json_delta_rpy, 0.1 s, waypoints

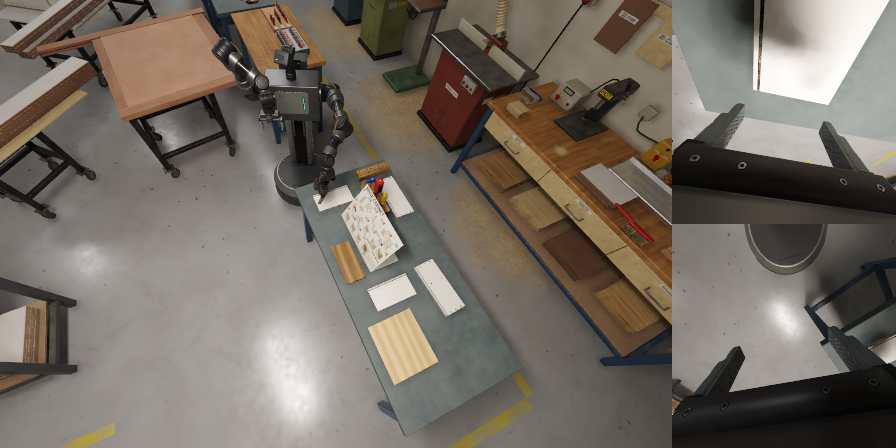R 374 -102 325, 0 0 -100, 0 100 0, 110. L 708 175 87, 10 -29 -95, 94 35 -1, 98. Base. Camera 1715 241 1575, -48 3 -88, 0 100 4

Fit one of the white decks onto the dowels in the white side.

{"right": {"position": {"x": -0.2, "y": -0.3, "z": 0.0}}, "left": {"position": {"x": 7.6, "y": 4.5, "z": -37.7}, "rotation": {"roll": 0.0, "pitch": -0.2, "yaw": 1.4}}}
